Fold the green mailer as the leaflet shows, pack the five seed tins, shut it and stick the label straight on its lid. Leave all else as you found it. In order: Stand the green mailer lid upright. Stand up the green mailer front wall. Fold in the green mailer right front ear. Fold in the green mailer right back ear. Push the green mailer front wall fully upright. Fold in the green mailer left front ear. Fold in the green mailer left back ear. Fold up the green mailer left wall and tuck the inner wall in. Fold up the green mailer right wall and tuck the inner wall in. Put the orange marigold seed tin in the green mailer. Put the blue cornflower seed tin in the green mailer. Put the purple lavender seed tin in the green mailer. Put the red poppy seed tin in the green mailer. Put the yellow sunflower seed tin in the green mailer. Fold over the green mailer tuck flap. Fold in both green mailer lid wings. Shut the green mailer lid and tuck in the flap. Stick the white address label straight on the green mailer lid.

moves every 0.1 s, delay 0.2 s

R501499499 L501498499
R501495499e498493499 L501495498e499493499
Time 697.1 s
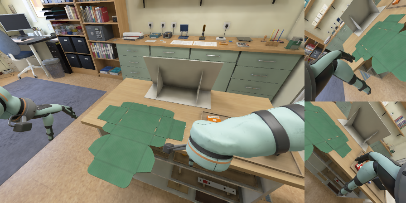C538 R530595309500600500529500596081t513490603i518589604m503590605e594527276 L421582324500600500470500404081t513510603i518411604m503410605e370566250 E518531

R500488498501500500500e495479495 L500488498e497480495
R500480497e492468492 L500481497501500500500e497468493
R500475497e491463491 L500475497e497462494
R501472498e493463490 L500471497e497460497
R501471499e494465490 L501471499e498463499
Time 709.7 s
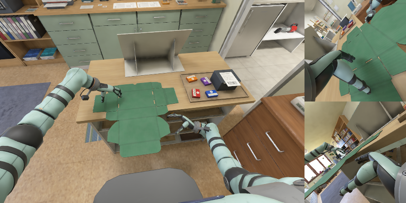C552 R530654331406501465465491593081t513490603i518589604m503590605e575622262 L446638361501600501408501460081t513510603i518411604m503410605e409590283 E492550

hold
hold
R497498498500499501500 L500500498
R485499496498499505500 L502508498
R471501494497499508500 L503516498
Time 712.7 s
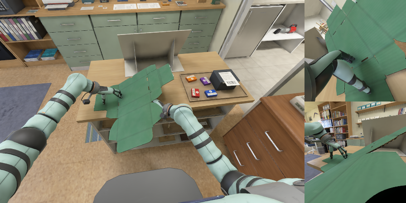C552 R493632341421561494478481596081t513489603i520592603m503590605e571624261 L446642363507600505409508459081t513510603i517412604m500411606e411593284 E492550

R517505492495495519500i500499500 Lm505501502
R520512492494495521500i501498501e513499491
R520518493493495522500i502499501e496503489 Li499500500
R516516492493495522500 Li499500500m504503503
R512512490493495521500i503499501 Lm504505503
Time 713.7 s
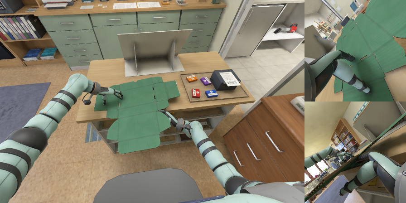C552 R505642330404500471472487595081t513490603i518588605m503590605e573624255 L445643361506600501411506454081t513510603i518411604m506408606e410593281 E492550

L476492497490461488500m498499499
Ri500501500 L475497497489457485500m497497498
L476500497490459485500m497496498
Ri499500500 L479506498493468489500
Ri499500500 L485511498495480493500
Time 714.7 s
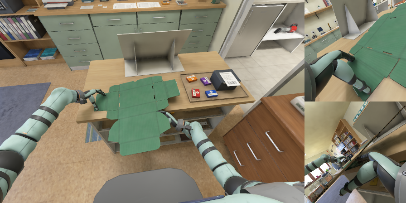C552 R505642330404500471471487595081t513489603i518589604m503590605e573624256 L429644361538592498482505402081t513511603i518411604m506410605e398598267 E492550

L500507499499500500500
Lt499500500m496500501
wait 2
R499499501i501500500 Lt498499500m495499501
R498500501
Lm494499501
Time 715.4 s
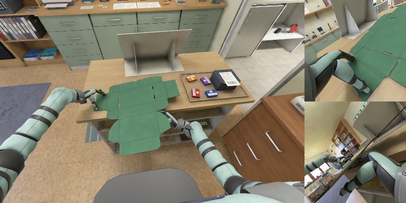C552 R505642331404500471471487595081t513489603i517589604m503590605e573624256 L429644361538592498482506402081t514511603i518411604m506411605e398598268 E492550

Lm494499501
Lm493499501
Lt498499500
R501509496 Lm493499501
R504526488 Lm492499500
R506531477499499502500
R507523465498496504500 Lt499498500
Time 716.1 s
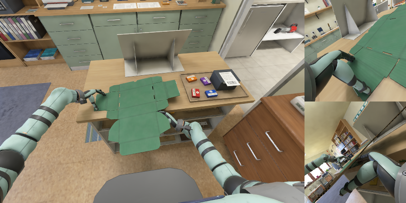C552 R505646329404500471471487595081t513489603i518589604m503590605e571624255 L429644361538592499482506402081t512511603i518411604m505410606e398598268 E492550

R509513457497493506500 L502502500499502501500
R510507454496492508500 L509490500500507503500
R510504454496492508500 L517485502503516505500m494500500
R509502457497492507500 L524488502507527508500t501501500m501501500
R507500467498494506500 L529492501510535511500m505501500
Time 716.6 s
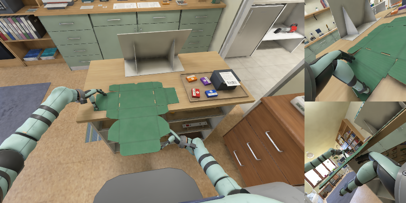C552 R511656307408489463464489593081t513489603i518589604m503590605e574625242 L432641361535594497474507404081t512509603i518411604m498409605e399596269 E492550

R505499484 L530495501511537511500
R502499496 L530497502510536511500m504500500
L530497502510536511500
L529497501510536511500
L529497500510536511500
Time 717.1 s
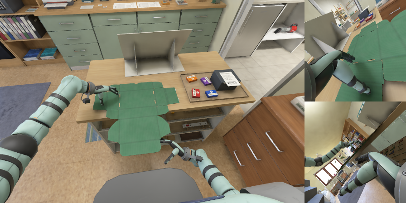C552 R513656296411482457459488590081t513489603i518589604m503590605e575625238 L447639362513599499419510442081t513510603i518411604m503410605e409592281 E492550

L522497500508527509500
L510497499504512504500
L502498498501503501500
hold
hold
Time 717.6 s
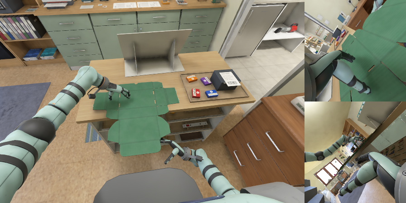C552 R513656296411482457459488590081t513489603i518589604m503590605e575625238 L457639363501600509401502485081t513510603i518411604m503410605e417589288 E492550

hold
hold
R501499498
hold
L500499499
hold
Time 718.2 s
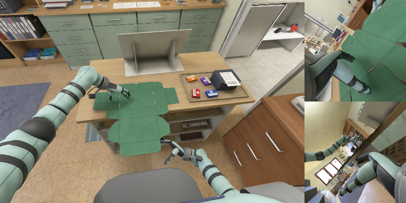C552 R514656295411482457459488590081t513489603i518589604m503590605e575624238 L457639363501600509401502485081t513510603i518411604m503410605e417589288 E492550

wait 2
B504501500
B514501500
B524502500
R499500504499500500500 B526502500
B516501500
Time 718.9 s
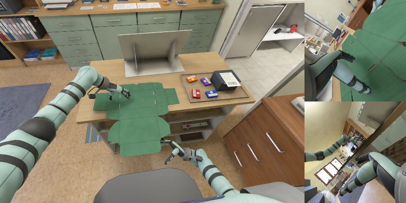C552 R513656297411482457459488590081t513489603i518589604m503590605e574625242 L457638364500600509401502485081t513510603i518411604m503410605e417589292 E492550

hold
hold
hold
hold
hold
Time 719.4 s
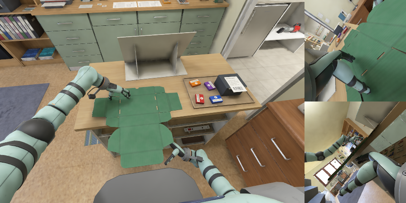C552 R514656295411482457459488590081t513489603i518589604m503590605e575624237 L457638362501600509401502485081t513510603i518411604m503410605e417589287 E492550

hold
hold
hold
hold
hold
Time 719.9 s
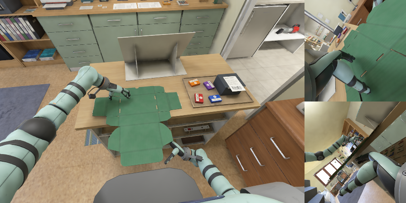C552 R514656295411481457459489590081t513489603i518589604m503590605e575624237 L457639362501600508401502485081t513510603i518411604m503410605e418589287 E492550

hold
hold
hold
R501497498 L505505499500501500500
R502494496501501500500 L508512498
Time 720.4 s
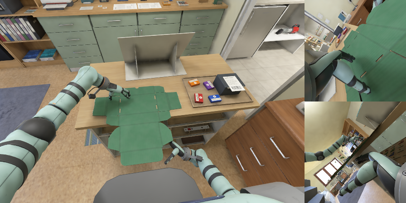C552 R514656296411482457459489590081t513489603i518589604m503590605e575624238 L457639363501600509401502485081t513510603i518411604m503410605e418589288 E492550

R503493496501502500500 L506512498501501500500
R503494496 L503510498
L500508498
R500496499501500500500 L499507499
R500490500502501500500
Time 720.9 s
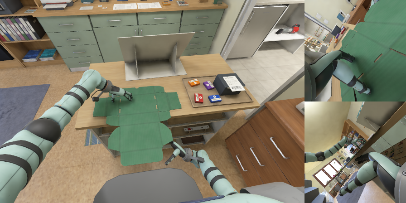C552 R515654294411482459460488591081t513489603i518589604m503590605e576624235 L459644363501600509401502487081t512511603i518411604m503410605e421590289 E492550

R500482500502501499500 L499507499499500501500t501499501
R499475501502501499500
R498471503503502499500
R498469507504503498500 Lt502498500m501500501
R497468510505503497500
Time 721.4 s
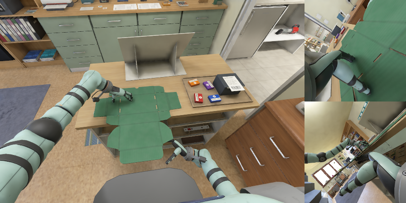C552 R514645295410485460462485591081t513489603i518589604m503590605e579623230 L459645364501600510401503486081t512511603i518411604m503410604e421590289 E492550

R496470511505504496500
R495475512505504495500
R497485508 Lt502496501m501500502
R499494503 Lt502496501
Lt502495502
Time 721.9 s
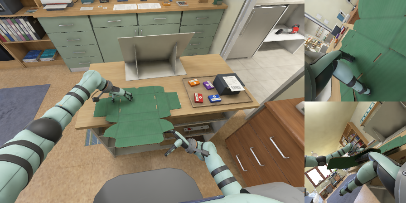C552 R512631300407496464466480592081t513489603i517588605m503590605e581622228 L459645364501600510401502486081t512511602i518411604m503410605e421590290 E492550

Ri502502499 Lt503494501
Lt503493502m501501501
Lt503492502
Ri502503499
Lm501502501
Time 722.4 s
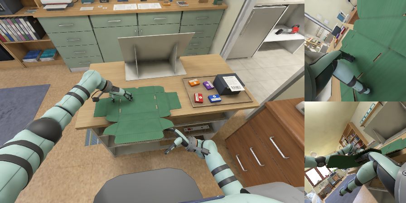C552 R513631301407496465466480592081t513489603i518588604m503590605e581622228 L459644364501600510401503486081t513511603i518411604m504409605e421590290 E492550

R499496503501501499500 Lt503493501
R496487511503503496500
R493478520505504493500 Lt503494501
R492474525506505491500 Lt503496501m501503501
R490473528506506489500i499500500 L501507499
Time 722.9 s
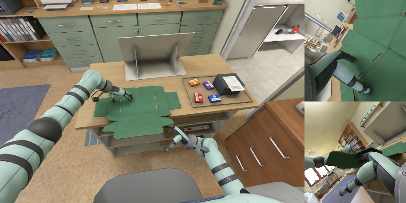C552 R511626305405502468468478592081t513489603i519590604m503589605e582622230 L459644364501600510401502486081t513510603i518411604m503409605e421590290 E492550

R486470528506507486500e507501525 Lt503496500
R484469527505508485500e506500529 Lm501503501
R483476528505508485500e501500532
R484486530505507485500e492501533
R484492531504507486500e484503531 Lt502496501m500504501
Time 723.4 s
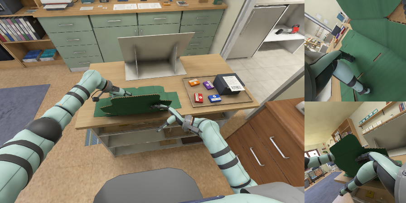C552 R503613320406529481474476593081t513489603i518590604m503589605e584622245 L459644364501600510401502487081t513510602i518411604m504409605e421590290 E492550

R484496529502507486500m501501499e479503528 Lm500504502
R485498525501506487500m501502499e478502524 Lm500504502
R487500521501505489500
R491501515500503492500m500503500 Lm501504502
hold
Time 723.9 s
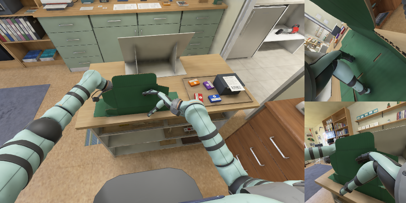C552 R495611335415552493479478595081t513489603i518590604m504589605e575623260 L459644364501600510401502487081t513510602i518411604m503410605e421590289 E492550

R505499493500499503500m499502500 Lm501505501
R513498481500496509500
R517499473499494514500 Lt501496501m500505501
R520504468498493516500e528497468
R521514468497492517500m499500500e524496465
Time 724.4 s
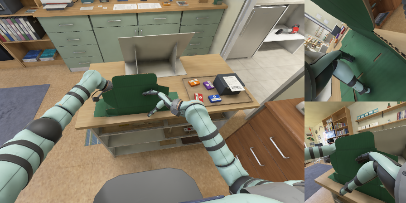C552 R498611329411544489477476594081t513489603i518590604m504590605e580623254 L459644364501600510401502487081t513511602i518411604m504410605e421590289 E492550

R520522469495492518500e515496465
R518522470495492517500e504498467
R516520471495492516500e496500470
R512520473495493514500
R508518478495495510500 L498504498499499500500m501505502
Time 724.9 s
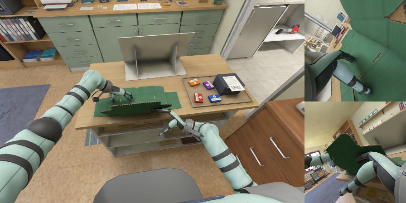C552 R508621312405514474471476593081t513489603i518590604m503590605e586622236 L459644364501600510401502487081t513511602i518411604m503410605e421590290 E492550

R504510488497497505500 L492494497498494499500
R502502496m501499500 L486484495496486497500
L480484492493475492500t501498500m500501500
L476490489491466489500t499502501m499497499
L474494487491462488500t499504500
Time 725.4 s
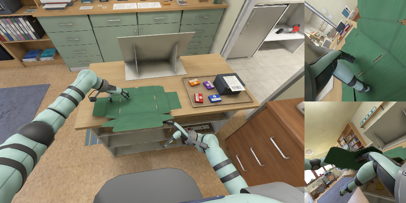C552 R511625305405504469469477592081t513489603i518590604m503590605e584621229 L454640361505600504407506465081t514507603i518411604m504414607e412592282 E492550

L474496487490462488500m500497499
L474497488490462488500
L475497489490462489500
L477499489490462489500
L479502490491465489500
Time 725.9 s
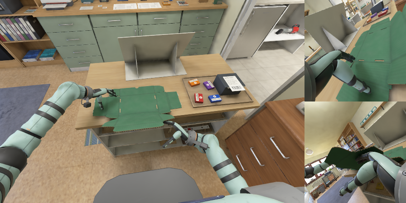C552 R511625305405504469469477592081t513489603i518590604m504589605e585621230 L441638355527596497456510411081t513510603i518411604m504411605e398597266 E492550

R500499499 L484510492495479493500
L490518495498493498500
L496517498
L499511499500500500500
L501508499
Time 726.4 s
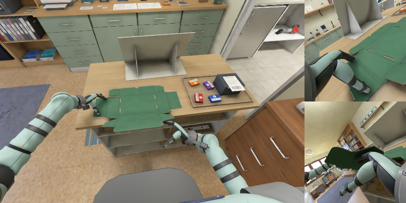C552 R511625305405504469469477592081t513489603i518590604m504589605e585621231 L433644352538593501489505401081t513510603i518411604m505411605e395601258 E492550

Lt499500500m498500500
Lm497500501
L501507499t498500500
Lm496500501
hold
R499499502
Lt498500500m496500501
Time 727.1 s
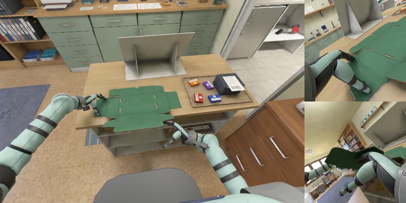C552 R511625305405504469469477592081t513489603i518590604m504589605e584621231 L433644352538593501489506401081t514510603i518411604m505411605e395601259 E492550

R499500502
Lm495500501
Lt498500499
hold
R498493509501501498500 L500508499t498500499
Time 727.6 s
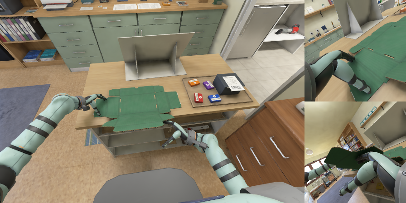C552 R511625306405504469469477592081t513489603i518590604m504589605e584621232 L433644352538593501489506401081t513510603i518411604m504410605e395601258 E492550

R496485520503502495500 L500509499t497500500
R492481528504504491500 L500510500t497499500m496500501
R486478531504506487500 Lt498498500
R482476530504507485500m499501500 Lt498497500
R480473527504507485500e507495536 Lt498496501m495500501
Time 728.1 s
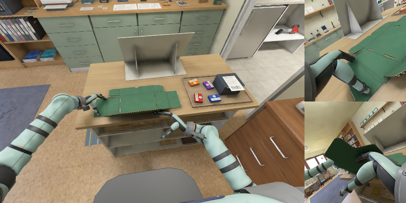C552 R507618317405518474471476593081t513489603i518590604m504589605e587621242 L433644353538593501489506401081t513511603i518411604m504410605e395601259 E492550

R479476528504507485500e495498535 Lt498495501
R480486532504508485500e483502533 Lt498494502
R480494534504508485500i500499500e474503531 Lt498493502
R478498534503507485500e470502530 Lt498492502
R477502534502506484500m501502499e468500530 L500510500
